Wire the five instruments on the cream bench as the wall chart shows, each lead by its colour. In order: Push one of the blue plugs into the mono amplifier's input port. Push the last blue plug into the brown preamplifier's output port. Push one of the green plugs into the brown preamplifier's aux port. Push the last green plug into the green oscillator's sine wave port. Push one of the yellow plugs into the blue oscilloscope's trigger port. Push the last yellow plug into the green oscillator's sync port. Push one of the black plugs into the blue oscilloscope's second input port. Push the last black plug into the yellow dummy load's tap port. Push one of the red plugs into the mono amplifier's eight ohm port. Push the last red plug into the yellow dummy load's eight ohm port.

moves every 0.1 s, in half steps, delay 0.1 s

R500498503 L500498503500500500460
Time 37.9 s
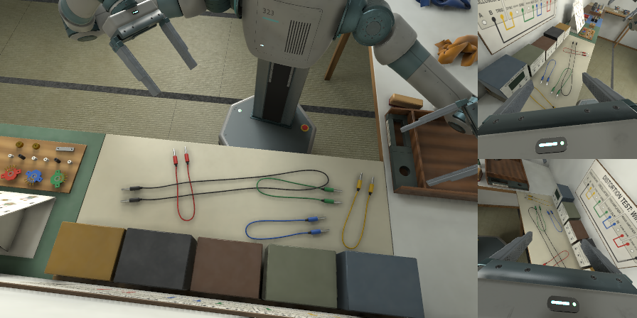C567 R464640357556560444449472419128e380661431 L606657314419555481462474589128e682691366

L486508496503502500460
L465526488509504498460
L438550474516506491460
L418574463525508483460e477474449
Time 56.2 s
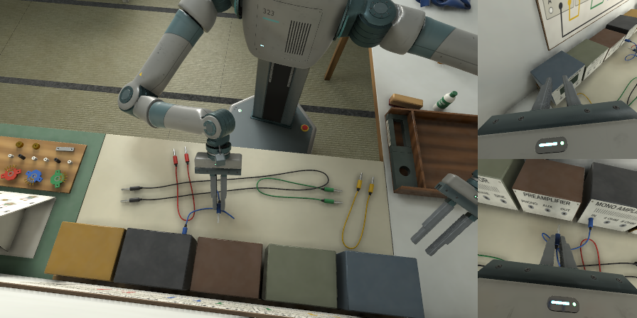C567 R485718296496577436400501508012e421696381 L609677263444557440427500568028e695650373

R494508484
hold
hold
hold
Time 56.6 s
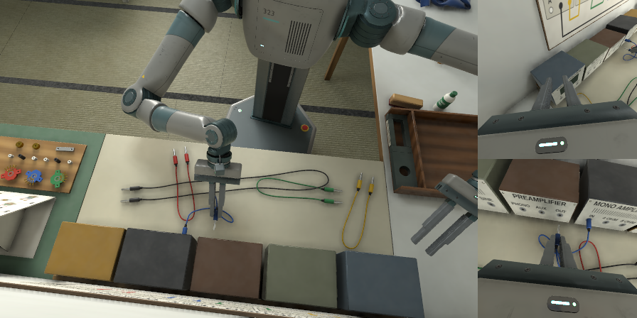C567 R484720293493577437401500511012e422696380 L609677263444557440427500568028e695650373

R498498483499500498500
R497498466
R494498460
R497498466
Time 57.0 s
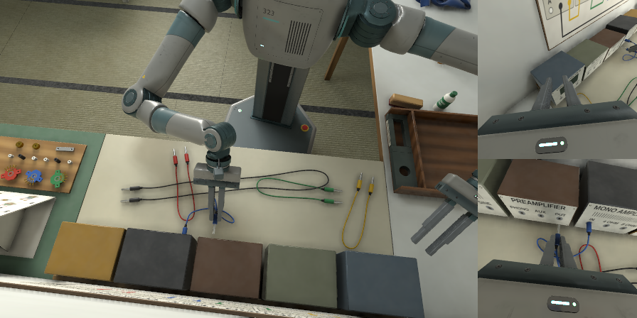C567 R484720288493577436401500511012e423695379 L609677263444557440427500568028e695650373

R495498470
R495498470
R495496470497500500500
R495496467
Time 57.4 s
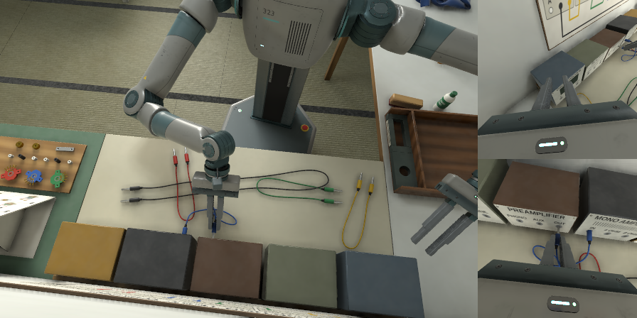C567 R483720282493577436401500511012e425694377 L609677263444557440427500568028e695650373

R494496466494500500500
R494496466
R494496466493500501500
R494496466
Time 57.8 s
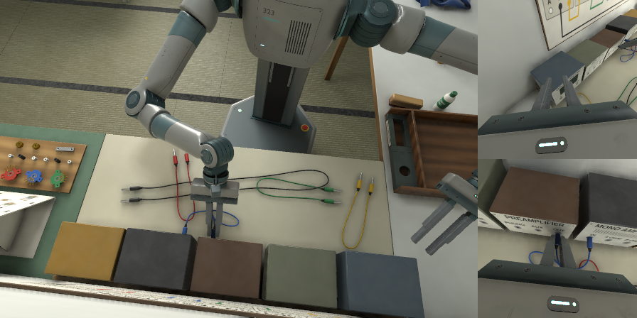C567 R483720277494576436401501510012e427693375 L609677264444557440427500568028e695650373

R496496474
hold
R495496488494500500500
R497498500497500500516
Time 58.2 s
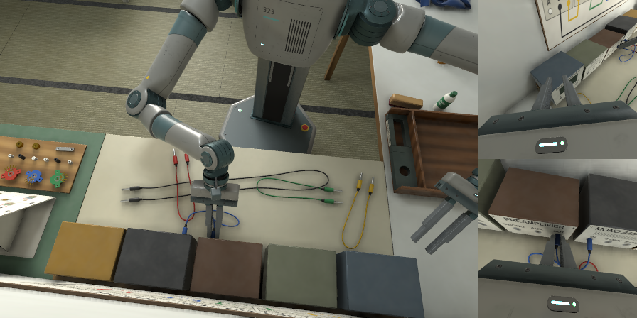C567 R483720277493577437401500511012e427693374 L609677264444557440427500568028e695650373

R498498501499500498500
hold
hold
hold
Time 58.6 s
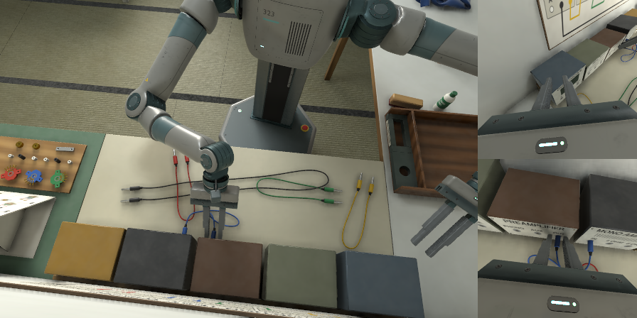C567 R483720276494577437401501510028e427693374 L609677263444557440427500568028e695650373

hold
hold
hold
hold
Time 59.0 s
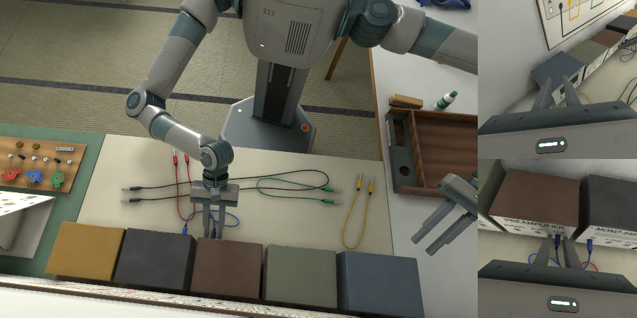C567 R483720277494577436401501510028e427693375 L609677263444557440427500568028e695650373

R498498504
R498494504
R501484510500496500500
R507468520498490501500
R527444537500478503500
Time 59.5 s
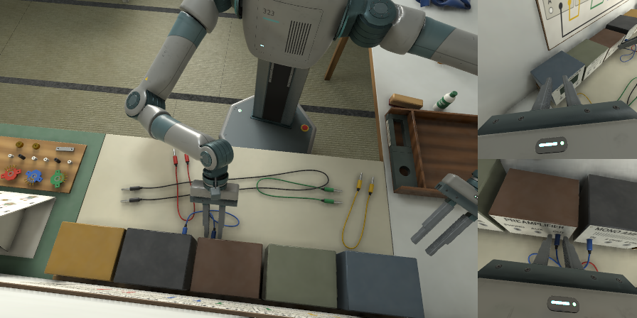C567 R483719278495577436400500509028e426692375 L609677263444557440427500568028e695650373

R552426550500466503500
R587428557500452506500
R615446556499440508500
R632466552498432510500
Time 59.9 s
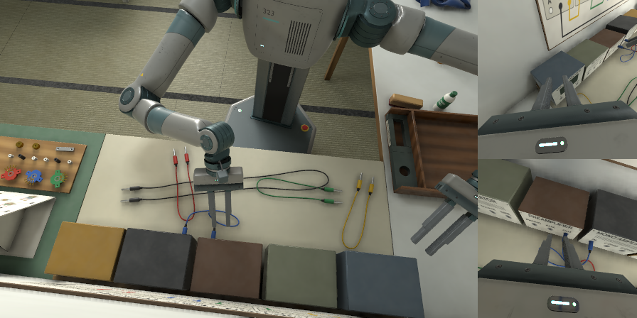C567 R494707286507577436401497486028e424687373 L609677264444557440427500568028e695650373

R640482548498426507500
R639494547498424504500
R637500545498422501500
R637506545500422497500
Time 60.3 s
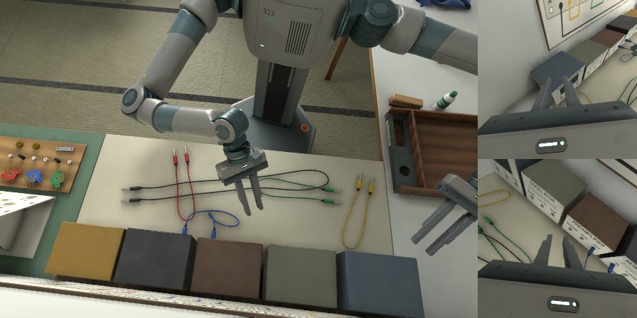C567 R519704294531577444418492444028e429685369 L609677263444557440427500568028e695650373

R639510544502422496500
R642514544506424495500
R642518544506428495500
R642526541506434495500
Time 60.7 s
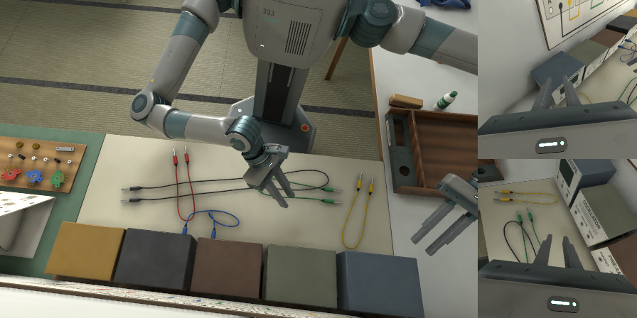C567 R544707302554577467453495412028e440685363 L609677263444557440427500568028e695650373

R633536538507442496500
R607542529506458498500
R575542519503474497500
R542536511
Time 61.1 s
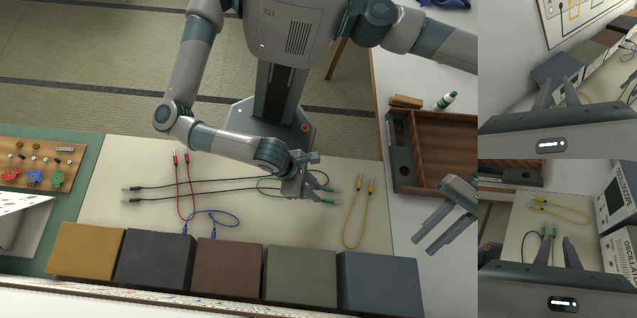C567 R567714308563577490484500401028e456687358 L609677263444557440427500568028e695650373

R521530506499494498500
R508516503
hold
hold
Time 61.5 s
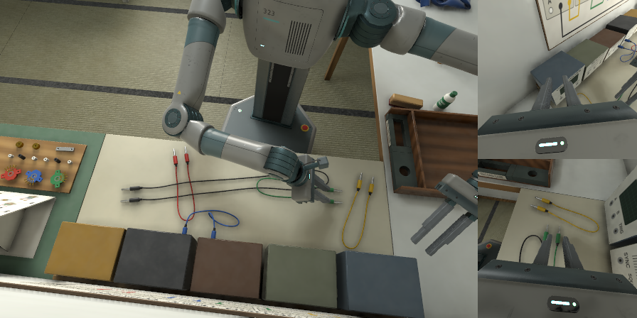C567 R571719308564576492488500401028e459689358 L609677263444557440427500568028e695650373

R498498501
hold
R500502500
R515520495501502502500
R529540491
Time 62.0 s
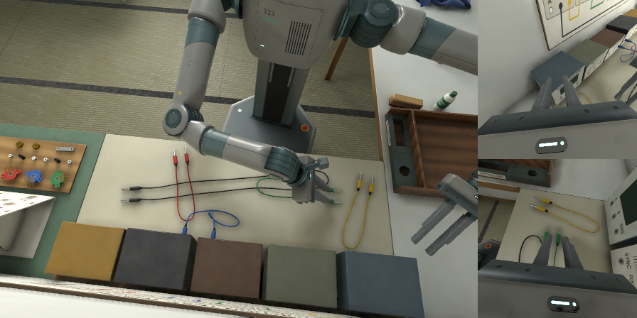C567 R572719308564576492488500401028e460690358 L609677263444557440427500568028e695650373

R525546492
R513540497
R501526502
R497516503
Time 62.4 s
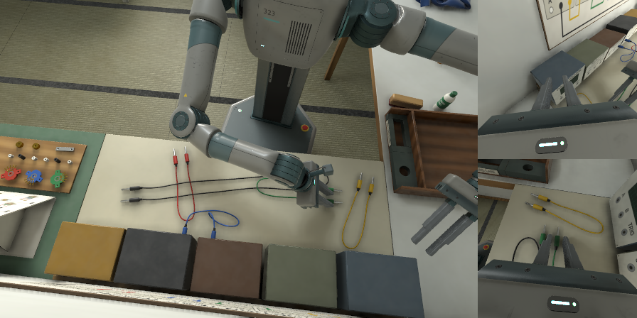C567 R576727307563577492488500401028e464693359 L609677263444557440427500568028e695650373

hold
hold
hold
R500498503500500500472
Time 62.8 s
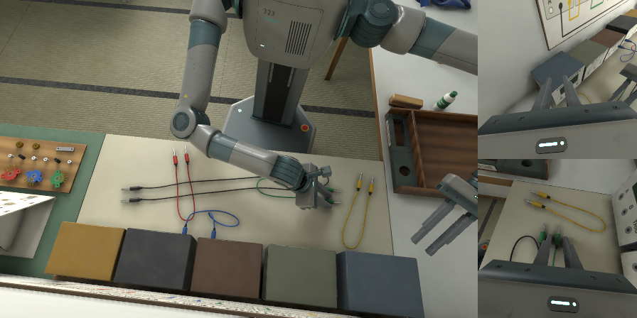C567 R575729307563577492487500401028e463694359 L609677263444557440427500568028e695650373

hold
hold
hold
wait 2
R498472501499504498500
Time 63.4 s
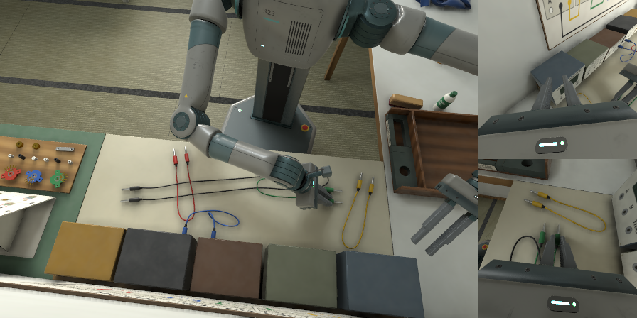C567 R576729307563577492488500401013e463694359 L609677263444557440427500568028e695650373

R496444501500512500500
R489406499500526503500
R480382499500538506500e490442479
R462372493498548510500e486428478
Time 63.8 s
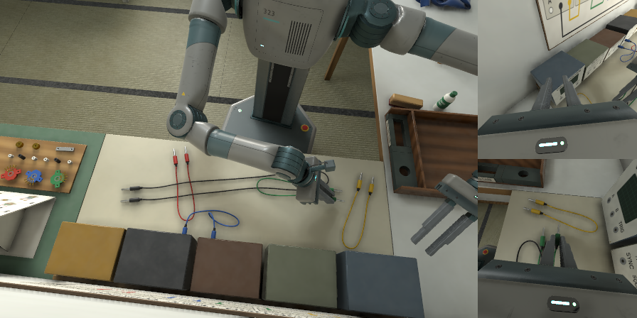C567 R574715306561578483474500403013e461687356 L609677263444557440427500568028e695650373

R441380487498554513500e482418479
R414400480500560516500
R390424477502566517500
R373446476504570517500
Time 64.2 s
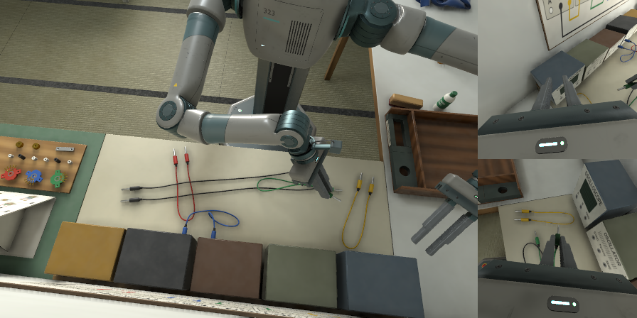C567 R560697303543582464441496419013e456672354 L609677263444557440427500568028e695650373

R367464478504572517500
R362484482505574512500
R362504490504576507500
R364530496500574500500
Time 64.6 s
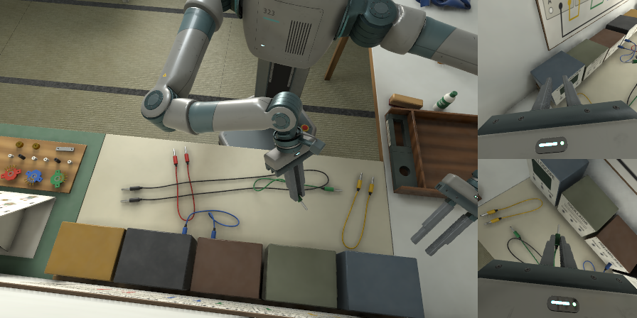C567 R536693299518586452412492453013e448666355 L609677263444557440427500568028e695650373

R369552502493572495500
R376572504488566492500e436558540
R385582502482560489500e430550545
R394588497482548489500e430552550
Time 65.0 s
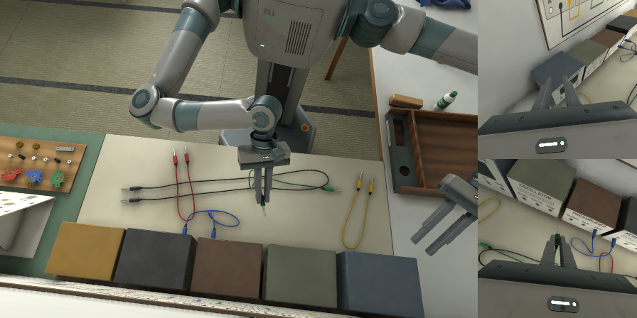C567 R511706298498581442400496499013e436674362 L609677263444557440427500568028e695650373

R403586489484534490500
R426570479488520495500
R451548474
R475528471
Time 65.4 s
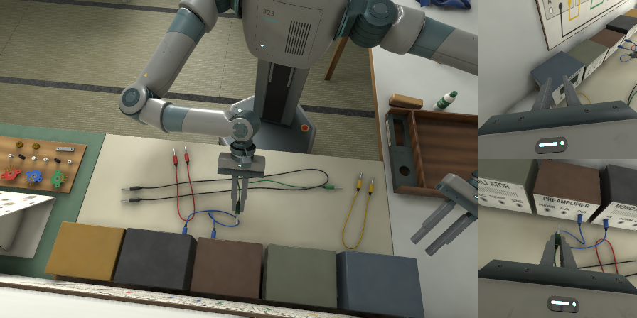C567 R499718295493578437401500511013e427682370 L609677263444557440427500568028e695650373

R487516476
R495508485
R498502494
hold
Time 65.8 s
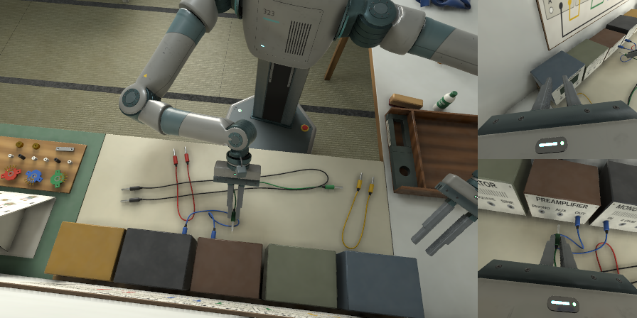C567 R498720292493577437401499511013e427683370 L609677263444557440427500568028e695650373

hold
R498498483499500498500
R495498464
R494498457
R495498464
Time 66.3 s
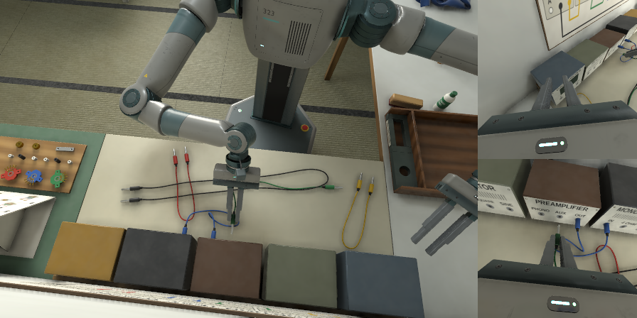C567 R497720287493577437401500511013e428683369 L609677263444557440427500568028e695650373

R497498469497498500500
R495496470
R494496468497500500500
R497496469497500500500
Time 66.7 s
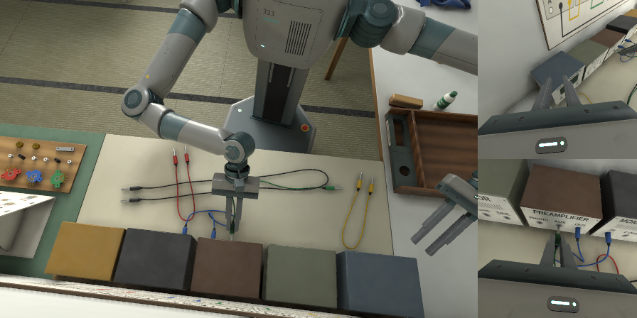C567 R497720281494577436401500510013e430682368 L609677263444557440427500568028e695650373

R495496467494500500500
R495496464
R494496463
R493496461493500501500
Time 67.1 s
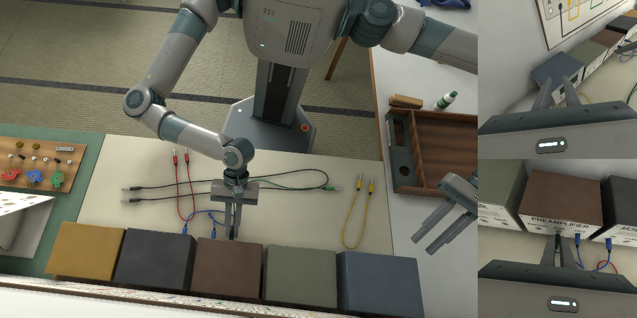C567 R496720276494577436401500510013e431682367 L609677264444557440427500568028e695650373

R495496470
hold
R495496488494502500500
R496498498497502500515
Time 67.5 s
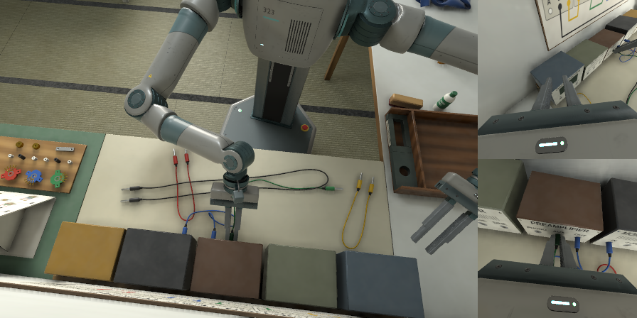C567 R496720275494577437400500510013e432681366 L609677264444557440427500568028e695650373

R497498503
R499500508500500500500
hold
hold
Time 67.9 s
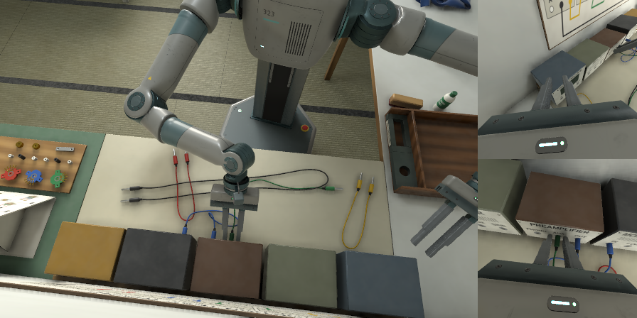C567 R496720275493577437401500511028e432681366 L609677263444558440427500568028e695650373

hold
hold
hold
hold
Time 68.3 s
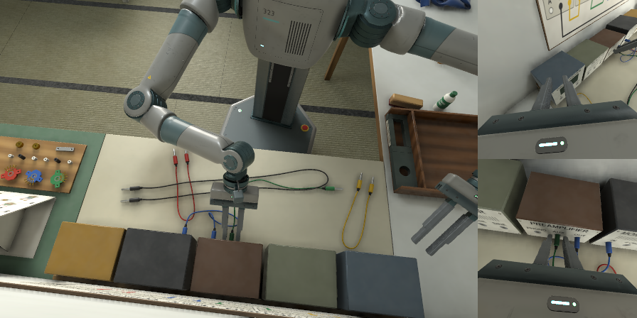C567 R496720275493577437401500511028e432681366 L609677263444557440427500568028e695650373

R501484510499496498500e493488501
R504466520497490500500
R519438540494478500500
R537420558492464499500
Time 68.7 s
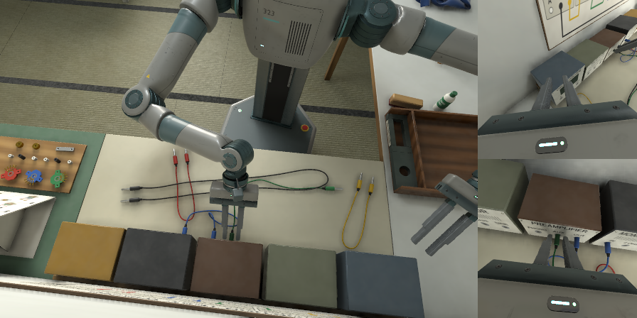C567 R497717277496576436400500507028e428679367 L609677263444557440427500568028e695650373

R565416571489450499500
R588428577487440498500
R608450576487434498500
R618468572488428495500
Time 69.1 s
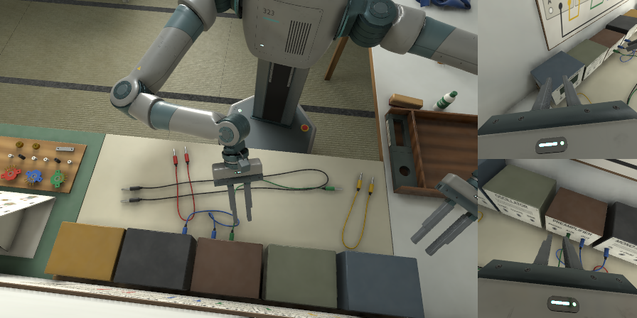C567 R509703290517572432403500476028e422675370 L609677264444557440427500568028e695650373

R622482567486426493500e489506509
R619492564486424491500e495508507
R620502562488424489500e500512503
R620510562491424487500
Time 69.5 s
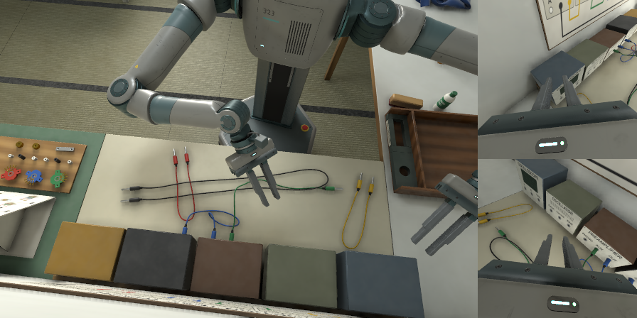C567 R530700301548565442424499435028e421676372 L609677263444557440427500568028e695650373

R626520563491424487500
R626528563494426487500
R626542560494432487500
R621550554497438487500
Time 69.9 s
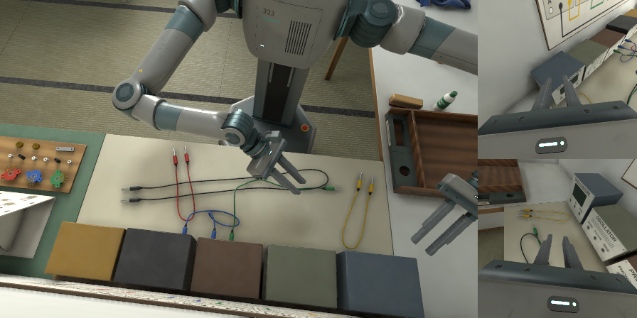C567 R556706313576558472465500406028e428680368 L609677263444557440427500568028e695650373

R602558541498450489500
R577556528498464491500
R548546516498478494500
R528530510497488497500
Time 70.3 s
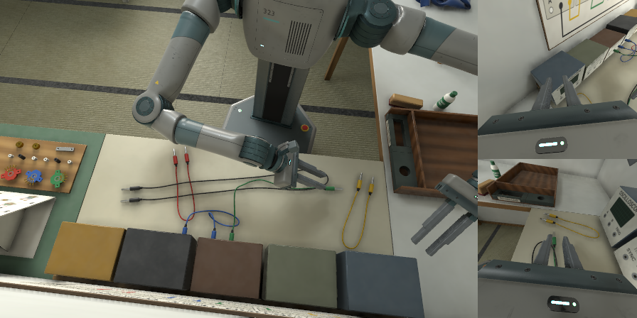C567 R571715318584554491489500401028e440689365 L609677263444557440427500568028e695650373

R512516505499494498500
hold
hold
hold
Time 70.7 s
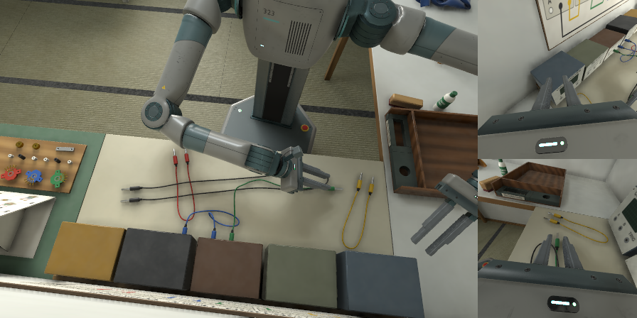C567 R573718319585553494493499400028e442691365 L609677263444557440427500568028e695650373

R519518497501492502497
R537538494501486502500
R536546495501488502500
R519540497
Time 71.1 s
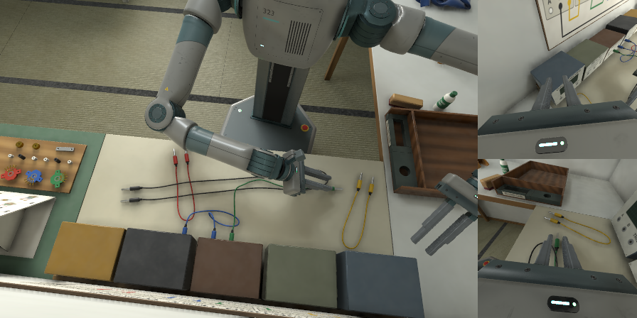C567 R577723318585553499498500400025e449694363 L609677263444557440427500568028e695650373

R503526500
R497516503
hold
hold
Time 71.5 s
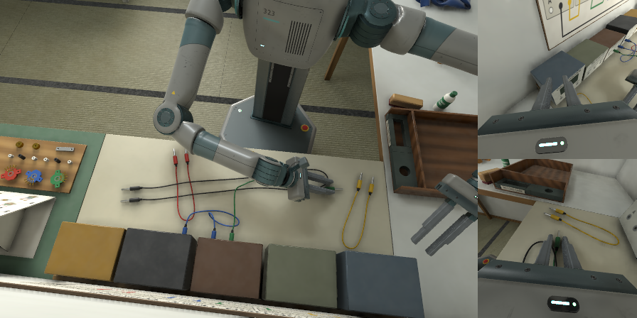C567 R578728318585553500499500400025e450696364 L609677263444557440427500568028e695650373

hold
R500498503500500500475
hold
hold
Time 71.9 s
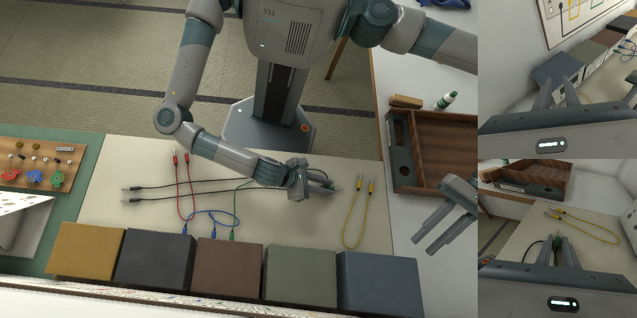C567 R578728318584554500499500400013e450696364 L609677263444557440427500568028e695650373

hold
hold
hold
R498478501504502507500
R496454498512508516500
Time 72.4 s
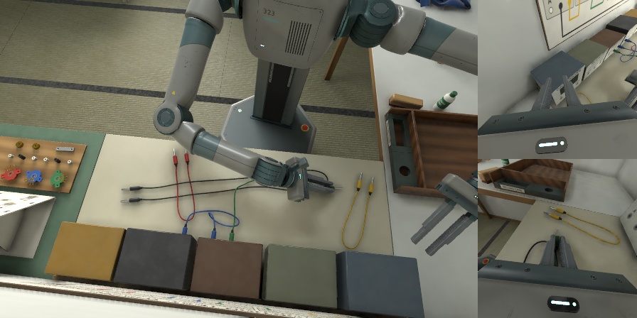C567 R578728318584554500499501400013e450695363 L609677263444557440427500568028e695650373

R489428494521518530500
R480420489530530540500
R464426481532542546500
R454442474531550548500
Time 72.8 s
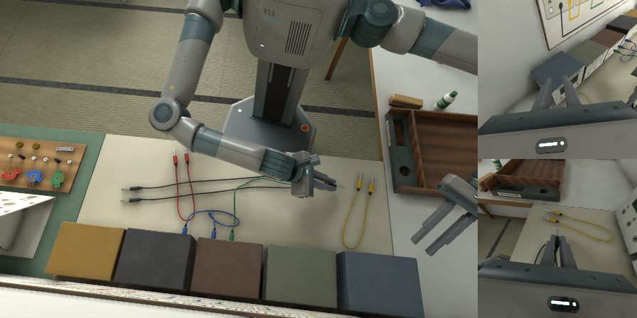C567 R576716316573569498485513402013e452672355 L609677263444557440427500568028e695650373

R445460471524558546500
R441472469517562544500
R440480470510566542500
R438486474503568537500
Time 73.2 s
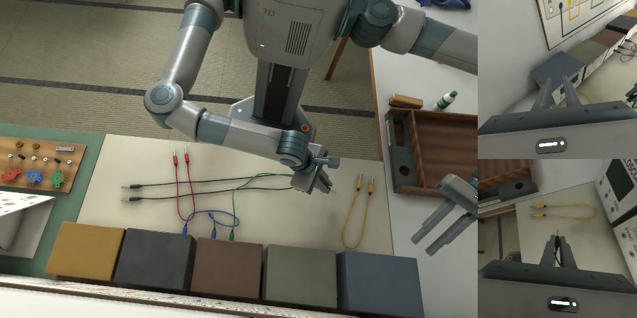C567 R567709310548587488447517417013e456650351 L609677263444557440427500568028e695650373

R438490477492570533500
R436492479484570530500
R436496479473568524500
R435504480465566517500e528458499
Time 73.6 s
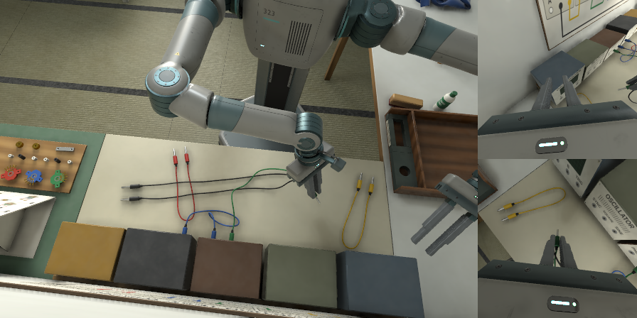C567 R555708305519593468415499447013e461637351 L609677263444557440427500568028e695650373

R433512478454562508500e520480499
R432518474448558501500e513506497
R434528470442550492500e503538495
R439536466440544483500e495562494
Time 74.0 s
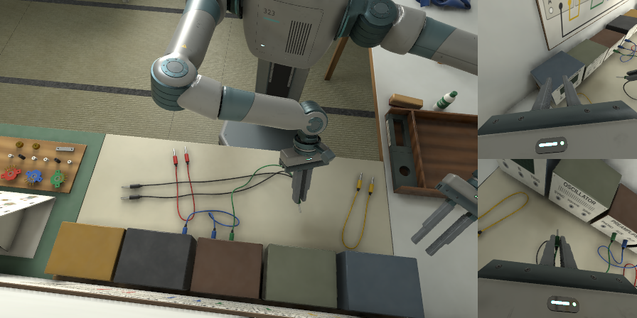C567 R543711301498580440402485485013e463636350 L609677263444557440427500568028e695650373

R449536462446534481500
R460532463456524480500
R475522469470514484500
R486516478481508490500
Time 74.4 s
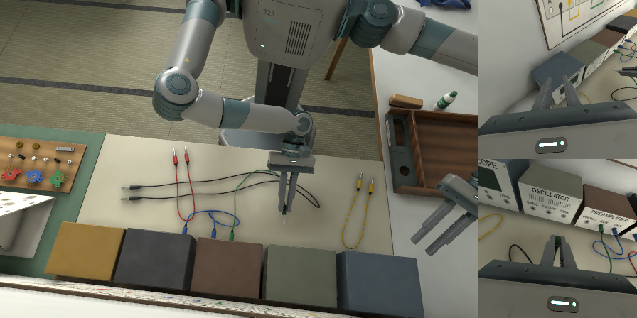C567 R535717294491558419400496508013e461649350 L609677263444557440427500568028e695650373

R494506487490504495500
hold
hold
hold
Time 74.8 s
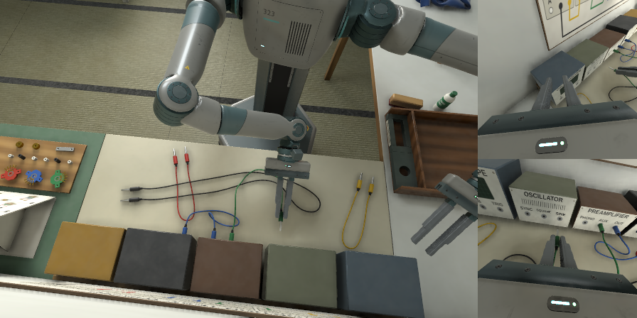C567 R534719291491554416401500510013e461651350 L609677263444557440427500568028e695650373

R492498467
R489498435500502500500e500498500
R489498430e504498499
R494496450499500498500e504496499
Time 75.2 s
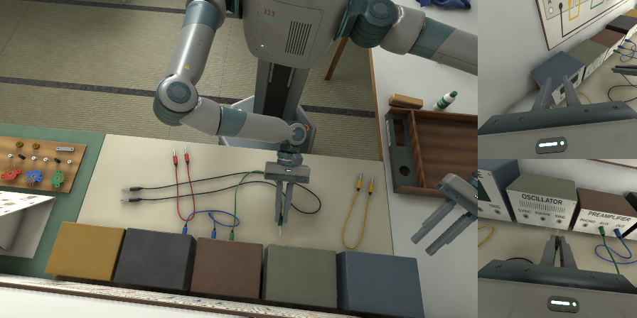C567 R533719284490554416401500511013e461651350 L609677263444557440427500568028e695650373

R495496467
R495496470
R494496468497500500500
R495496467
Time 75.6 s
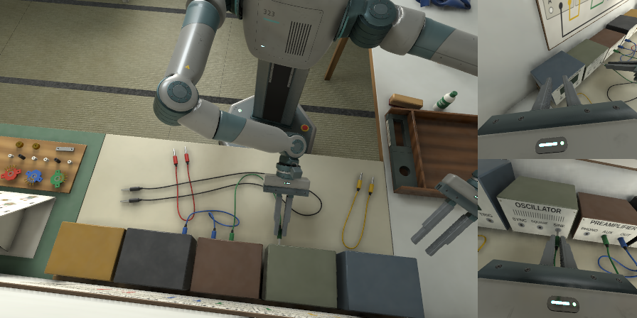C567 R532719277491554416401500511013e461651350 L609677263444557440427500568028e695650373

R495496467496500501500
R495496464
R493496461494500500500
R493494458
